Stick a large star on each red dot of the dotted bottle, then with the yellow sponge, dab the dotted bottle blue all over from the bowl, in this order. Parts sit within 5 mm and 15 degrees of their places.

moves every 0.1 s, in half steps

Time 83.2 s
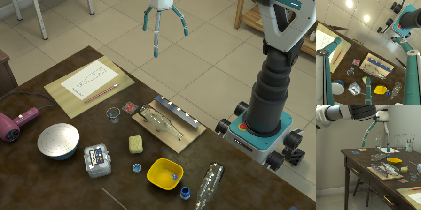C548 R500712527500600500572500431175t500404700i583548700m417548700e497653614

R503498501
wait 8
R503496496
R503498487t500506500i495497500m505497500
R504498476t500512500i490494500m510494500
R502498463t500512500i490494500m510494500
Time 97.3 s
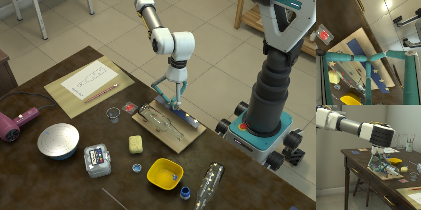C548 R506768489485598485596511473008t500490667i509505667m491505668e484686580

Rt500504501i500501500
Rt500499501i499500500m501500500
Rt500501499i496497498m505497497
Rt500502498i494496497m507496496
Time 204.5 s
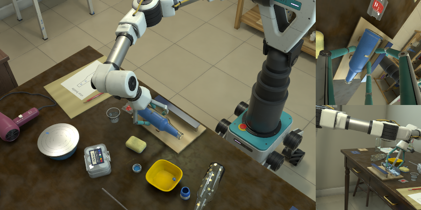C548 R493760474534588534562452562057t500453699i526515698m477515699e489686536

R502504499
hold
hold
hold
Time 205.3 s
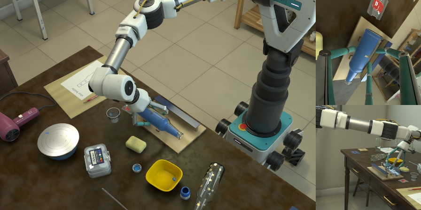C548 R493760473536586536561449561059t500452699i527516698m477517699e490686533

Rt500498500i502500500m498500500
Rt500498500i503500500m497500500
Rt500495500i508503500m493502500
Rt500490500i519509500m481508499
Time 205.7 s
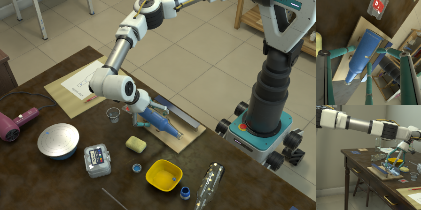C548 R493760474536586536561448560066t500449699i530518698m474519699e490687533

Ri521511500m475511499
Rt500495500i511506501m485507500
Rt500496501i501501501m496502501
Rt500496501m502498501
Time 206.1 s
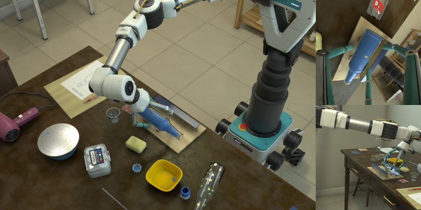C548 R493760474536586536561449561097t500444699i547527699m453528699e490686533

Rt500495500
Rt500494500m501499500
hold
Rt500494500
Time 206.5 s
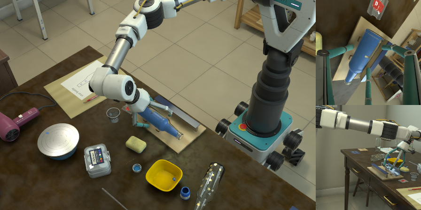C548 R493760474536586536561449561094t500444700i545526700m454526700e490686534

Rt500493500
hold
Rt500493500
Rt500492500
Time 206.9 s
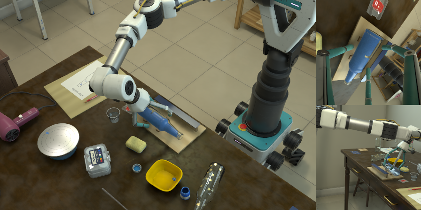C548 R493760474536586536561449561095t500443700i545526700m454526700e490686534

Rt500492499
hold
Rt500492499
hold
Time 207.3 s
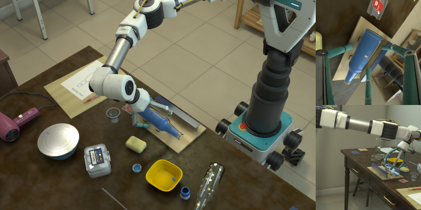C548 R493760474536586536561449561096t500442699i545526700m454526700e490686534

hold
Rt500493500
hold
hold
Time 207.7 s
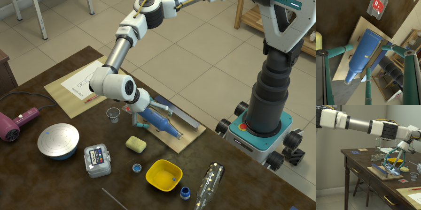C548 R493760474536586536561449561096t500442699i545526700m454526700e490686534

hold
hold
hold
Rt500493501
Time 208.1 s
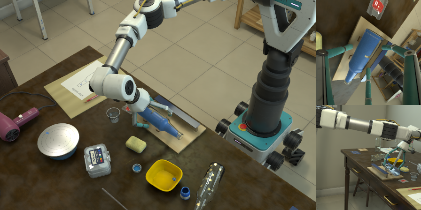C548 R493760474536586536561449561096t500441699i545526700m454526700e490686534

hold
hold
Rt500493500
hold
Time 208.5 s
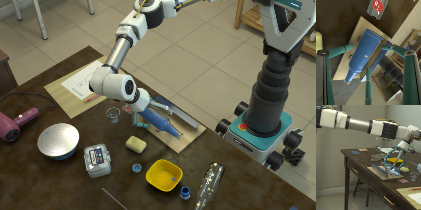C548 R493760474536586536561449561096t500442700i545526700m454526700e490686534

hold
Rt500493499
hold
hold
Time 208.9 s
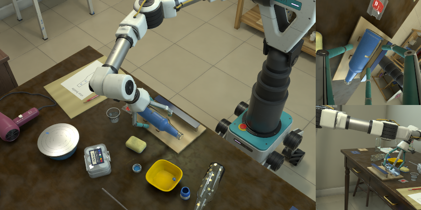C548 R493760474536586536561449561096t500442700i545526700m454526700e490686534

hold
hold
hold
hold
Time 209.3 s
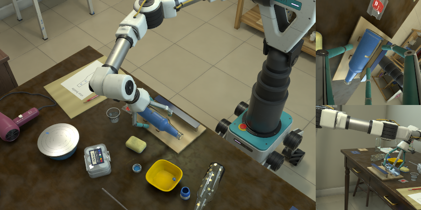C548 R493760474536586536561449561096t500441699i545526700m454526700e490686534

hold
hold
hold
hold
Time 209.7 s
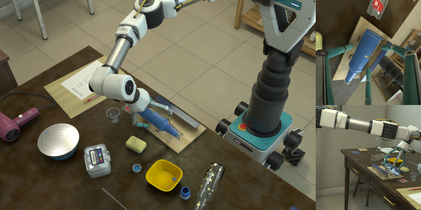C548 R493760474536586536561449561096t500441699i545526700m454526700e490686534

hold
hold
hold
R504500503496500506500
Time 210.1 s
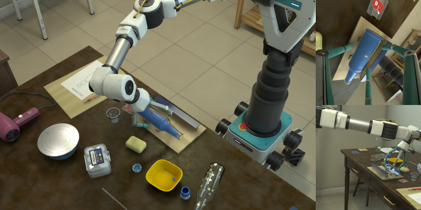C548 R493760474536586536561449561096t500441699i545526700m454526700e490686534

R504498504488500513500
R504496509481500521500
R505496511475500526500
R508494512471500528500t500502500
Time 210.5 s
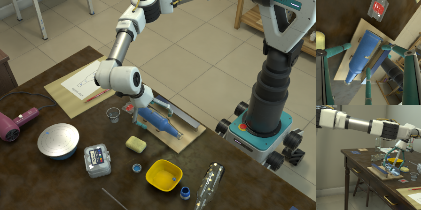C548 R493761474526592528566462565100t500435699i545526700m454526700e486684542

R510496511470500529500t500507501
R511498508470500529500t500509501
R511498508470500529500t500508500
R511498508470500529500t500506500
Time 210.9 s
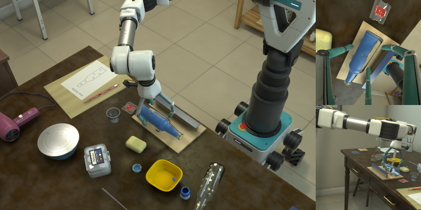C548 R493761475509599510570487570094t500444700i545526700m454526700e483682556

R511500508470500529500
R511502508471500528500t500502500e495490563
R513504507471498528500
R513502507471498528500
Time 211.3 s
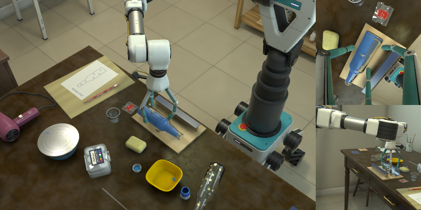C548 R493762475491599492570512570092t500448700i545526700m454526700e483680567

R511504508470500529500
R509506509470500529500
R511508508470500529500
R510508506474500524500
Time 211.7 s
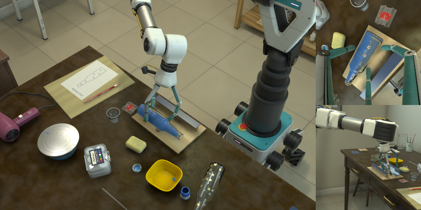C548 R493763475474593475566536566092t500448700i545526700m454526700e483681576

R508506503479500520500
R505504502487500513500
hold
hold
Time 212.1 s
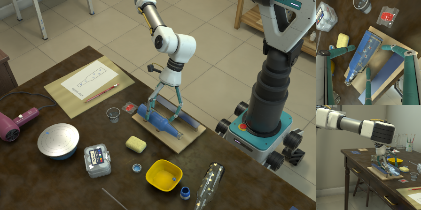C548 R493763475466587466562549562092t500448700i545526700m454526700e484682579

hold
hold
Rt500505500i496498500m504498500
hold
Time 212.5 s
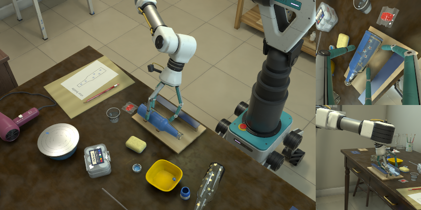C548 R493763475465587466562549562090t500449700i545526700m455526700e484682579

Rt500505500i496498500m504498500
Rt500505500i496498500m504498500
Rt500505500i496498500m504498500
Rt500500499i496497500m504497500
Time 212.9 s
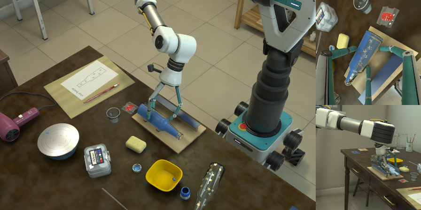C548 R493763475465587466562549562078t500455700i539523700m460523700e484682579

Rt500499500i496497500m504497500
Ri496497500m504497500
Ri495498500m504497500
Ri495498500m504497500
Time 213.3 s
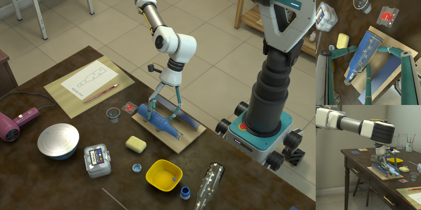C548 R493763475465587466562549562073t500453700i535520700m463522700e484682579

Ri495497500m505497500
Ri496497500
Ri500499500m504496500
Rm504496500
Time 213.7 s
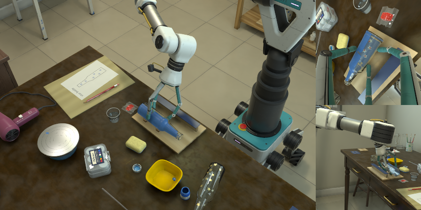C548 R493763475466587466562548562070t500453700i533520700m466521700e484682580

hold
Rm504496499
Rm505495499
hold
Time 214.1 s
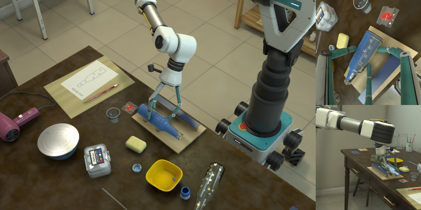C548 R493763475466587466562549562069t500453700i534520700m469520700e484682580

Rm504496500
Rm504496500
hold
Rm504496500
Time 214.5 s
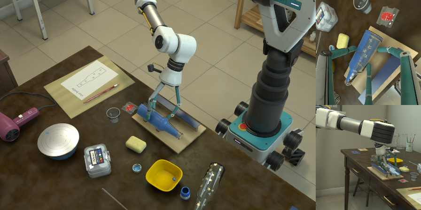C548 R493763475465587466562549562068t500453700i534519700m471519700e484682579

Rm504495500
Rm505495499
Rm505495499
Rm505495499
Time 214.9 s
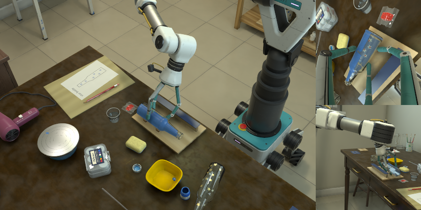C548 R493763475465587466562549562067t500453700i534519700m472518700e484682579

Rt500500499
hold
Rm505495499
Rm505495499
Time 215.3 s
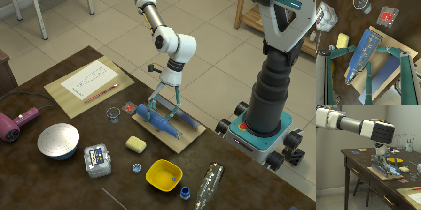C548 R493763475465587466562549562066t500452699i534519700m474518700e484682579

hold
hold
Rm505495499
hold
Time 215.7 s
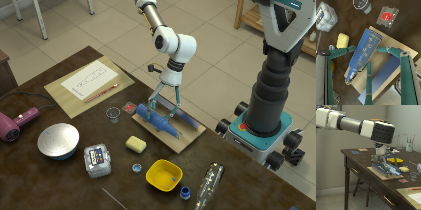C548 R493763475465587466562549562066t500451699i534519700m475517700e484682579

hold
hold
hold
Rm505494499
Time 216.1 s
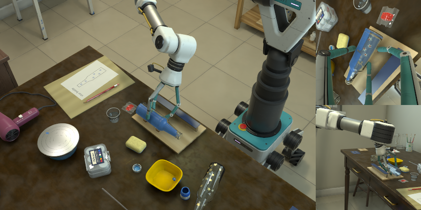C548 R493763475465587466562549562066t500451699i534519700m475517700e484682579

hold
Rt500500501
hold
hold
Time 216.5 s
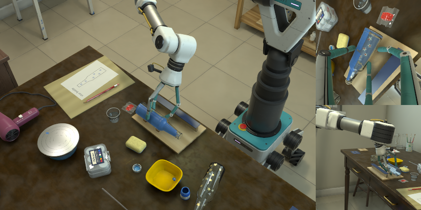C548 R493763475465587466562549562065t500450700i534519700m476516700e484682579

Rt500500499
Rm505495499
hold
Rt500501500m505495499
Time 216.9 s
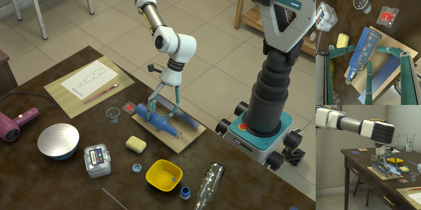C548 R493763475465587466562549562065t500449699i534519700m478516700e484682580

Rm504494499
hold
Rm504494499
Rt500501500
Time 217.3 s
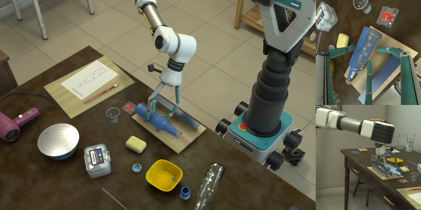C548 R493763475465587466562549562065t500449699i534519700m479515700e484682579

R502494499502500499500
R501490497506500495500m504494499
R498486496513500489500
R497484495520500481500t500501500m504495499
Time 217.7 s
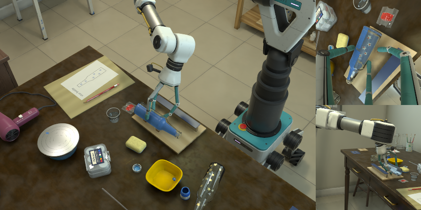C548 R493763475468589469563545564064t500448699i534519700m480514700e483682578

R496486493527500473500m504495499
R496488491531500469500t500501500m505495499e496490457
R496490491531500469500t500501500e497490450
R496490491531500469500m504495500
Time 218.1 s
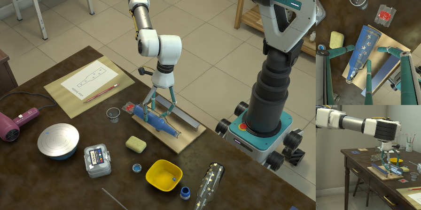C548 R493761474484598485569522569063t500446699i534519700m482513700e483680571

R496494491533500468500t500501501m504495500
R496494491533500468500t500501501m504495500
R496494491533500468500t500501500m506494499
R496494491533500468500t500500499m506494499
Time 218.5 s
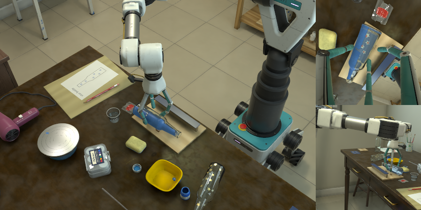C548 R493761474504600504570494571062t500444700i534519700m485511701e483680560

R496494491532500471500m506494499
R496496491532500471500m506494499
R496498491532500471500t500501501m506494499
R496500491532502471500m506494499
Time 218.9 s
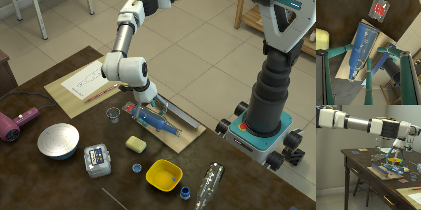C548 R493760474523595523567467567061t500442699i534519700m490509701e485682545

R496502493527502473500m506494499
R499506494520500481500t500501500m506494499
R499506498513500489500m506493499
R502504499t500504500i493497499m506493497
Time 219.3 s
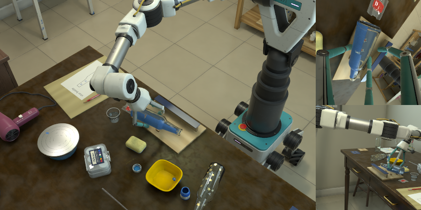C548 R493760474536586536561450561057t500443700i534519700m494507701e489686534

Rt500510499i487493497m511490494
Rt500513499i484491496m515488492
R501500502500500500500m513488493
Rt500513500i492495499m513486494
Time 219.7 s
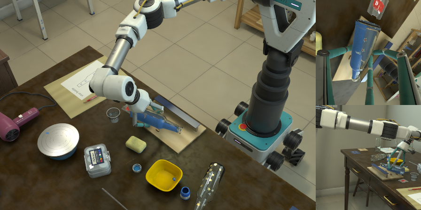C548 R493761474536586537561449561041t500447699i518510696m502507698e490686533

Rt500514499m511485494
R503496501499500503500t500513499i497498500m510485495
R503496501496502504500
R505496502488506508500
